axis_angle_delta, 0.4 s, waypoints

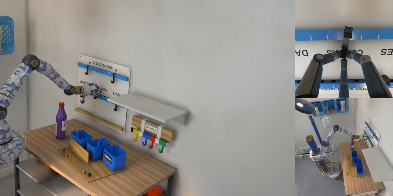R 786 -12 1144, 99 0 -15, 8 86 51, 13, tips 0 -16 146, 10 8 147, -13 8 147. Base. Camera -629 -1523 1759, 77 57 -30, 62 -78 11

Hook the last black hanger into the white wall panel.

position: 2.0 0.2 -0.6; rotation: -0.48 -0.86 0.18 1.7; gripper: 0.1; thumb: 0.0 0.7 -0.3; index: -0.6 -0.9 -0.4; middle: 0.0 0.0 0.0
base: 0.0 0.0 0.0
